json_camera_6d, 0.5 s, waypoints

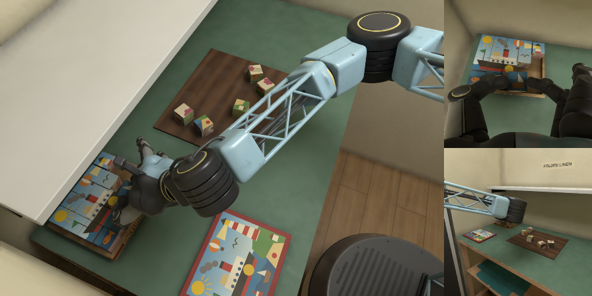R -209 92 694, -66 14 74, 35 -81 47, 32, tips 0 -29 158, 30 111 168, 0 26 160, -30 111 167. Camera 738, 1 -54 -84
{"arm": {"position": [-0.209, 0.092, 0.694], "rotation": [-0.661, -0.568, -0.491, 0.351, -0.812, 0.466], "gripper": 0.032, "thumb": [0.000, -0.029, 0.158], "index": [0.030, 0.111, 0.168], "middle": [0.000, 0.026, 0.160], "ring": [-0.030, 0.111, 0.167]}}

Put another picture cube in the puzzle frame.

{"arm": {"position": [-0.217, 0.105, 0.688], "rotation": [-0.651, -0.595, -0.471, 0.408, -0.798, 0.444], "gripper": 0.017, "thumb": [0.000, -0.027, 0.157], "index": [0.030, 0.111, 0.167], "middle": [0.000, 0.023, 0.159], "ring": [-0.030, 0.111, 0.167]}}
